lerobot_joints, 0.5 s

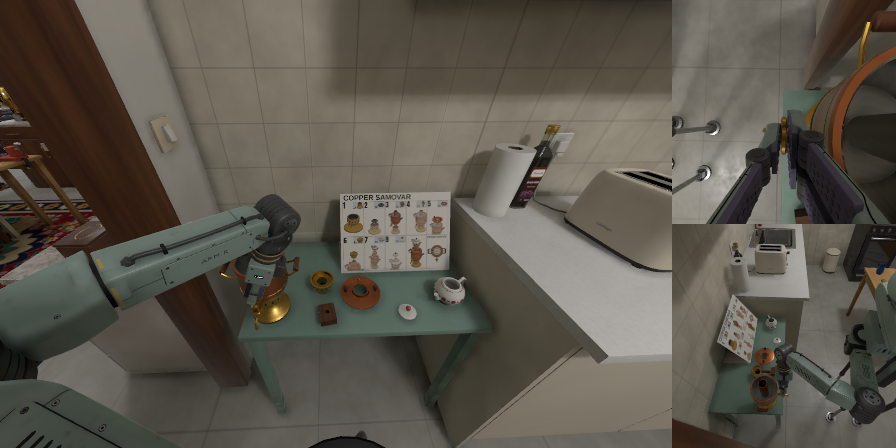R joints -88 110 85 122 -93 -99 47, 573 254 186, -7 37 -93, 99 17 0, 6. Torso joints 599. Base. Camera 244 10 647, 82 9 -57, 11 -99 0
{"j1.pos": -88.1, "j2.pos": 109.7, "j3.pos": 85.0, "j4.pos": 122.3, "j5.pos": -93.5, "j6.pos": -98.9, "j7.pos": 46.7, "grip.pos": 5, "t1.pos": 599.4, "forward.pos": 0.0, "left.pos": 0.0, "turn_left.pos": 0.0}

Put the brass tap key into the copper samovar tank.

{"j1.pos": -87.9, "j2.pos": 108.8, "j3.pos": 86.4, "j4.pos": 122.8, "j5.pos": -92.1, "j6.pos": -98.3, "j7.pos": 46.1, "grip.pos": 0, "t1.pos": 599.4, "forward.pos": 0.0, "left.pos": 0.0, "turn_left.pos": 0.0}
